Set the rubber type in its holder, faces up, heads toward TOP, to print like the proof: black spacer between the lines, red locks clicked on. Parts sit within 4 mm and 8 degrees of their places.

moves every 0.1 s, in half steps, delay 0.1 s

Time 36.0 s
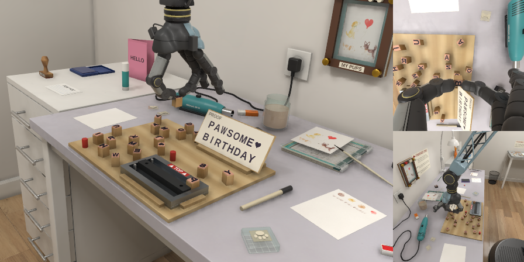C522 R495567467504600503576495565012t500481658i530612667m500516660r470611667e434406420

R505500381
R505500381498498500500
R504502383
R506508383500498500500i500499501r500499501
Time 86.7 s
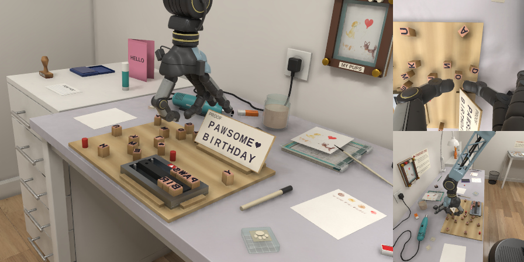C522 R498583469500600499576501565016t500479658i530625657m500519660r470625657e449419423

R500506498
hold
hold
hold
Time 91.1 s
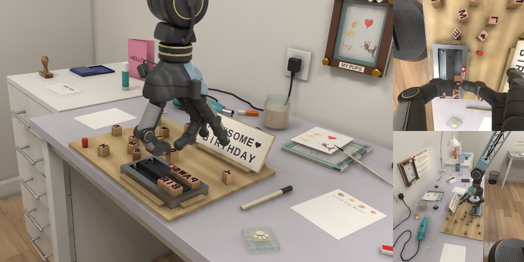C522 R495580418500600500574500567012t500481658i530610668m500517660r470613667e448406395

hold
hold
hold
R500500500
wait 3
R500504500
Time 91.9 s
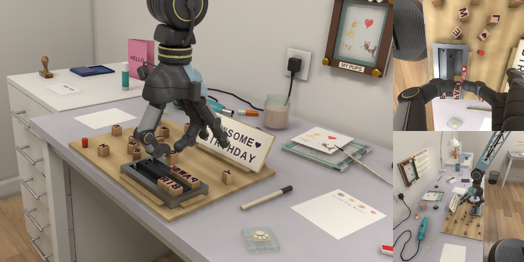C522 R495580418500600499574500567012t500481658i530610668m500517660r470613667e448407395

R500508502
R500512502
R500510500
R500510500
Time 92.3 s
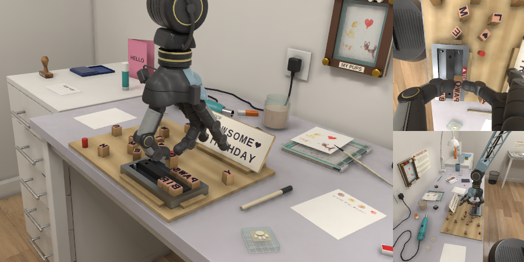C522 R495582418500600499574500567012t500481658i530610668m500517660r470613667e450408396

R500510500
R500508500
R498506500
R496504497
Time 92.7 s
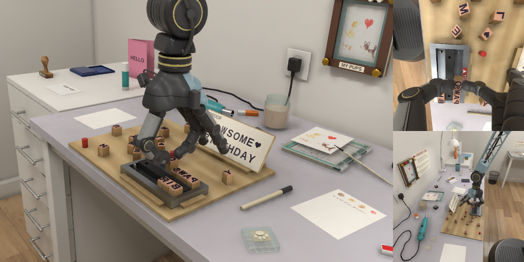C522 R495584418500600499574500567012t500481658i530610668m500517660r470613667e451409396

R498506498
R500508498
R500510498
R502510498
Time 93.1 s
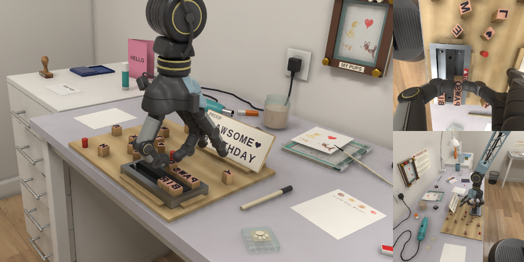C522 R495586417500600499574500567012t500481658i530610668m500517660r470613667e452410397

R502508498
R502508500
R500506500
hold
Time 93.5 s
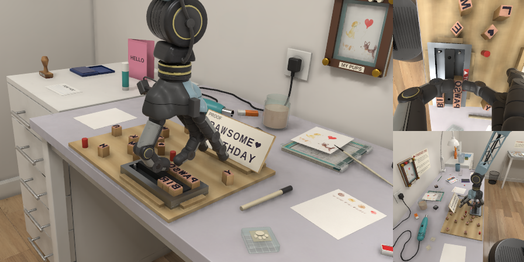C522 R495587417500600499574500567012t500481658i530610668m500516660r470613667e454411397

hold
Rt500502500m500497499
Rt500501500m500499500
Rt500499500m500501500
hold
Rt500498500m500502500
Rt500497500i500503498m500503500r500502498
Rt500498500i500508494r500507495
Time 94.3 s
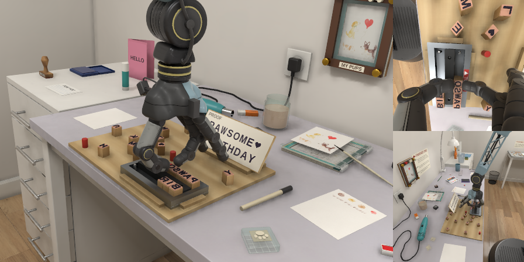C522 R495587417500600499574500567015t500480658i530611668m500518660r470613667e454411397

Ri500510492r500509493
R500496502i500509492r500508493
R492482509502496500500i500507495r500505496
R479472524502490500500r500503497
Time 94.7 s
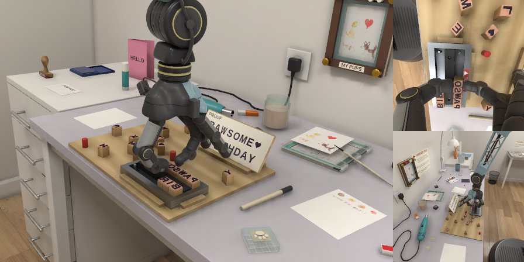C522 R495587418500600499574500567018t500478658i530621660m500520660r470622660e453410396

R458478551500480500500i500502498r500502498
R437490575498472500500i500501499
R423498591500466500500r500501499
R421502591500464500500
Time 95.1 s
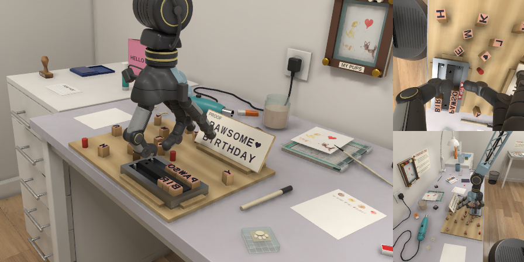C522 R482583433500600500559500581019t500478658i530625657m500520660r470624657e445407405

R435508575500470502500
R455508554500480502500
R479506526502490500500
R493502507
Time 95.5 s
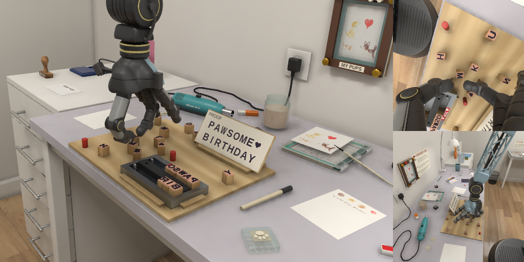C522 R472584445500600499545501589019t500478658i530625656m500520660r470624657e441408413

hold
hold
hold
hold
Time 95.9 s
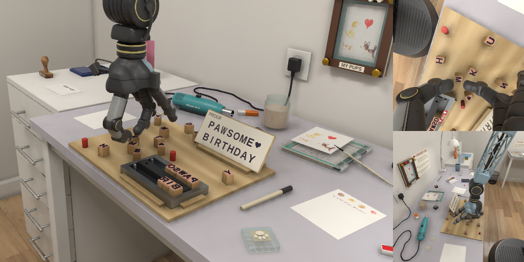C522 R472584445500600500545500589019t500478658i530625656m500520660r470624657e441408413

hold
R500502500
R500506502
R502508502
R502508500
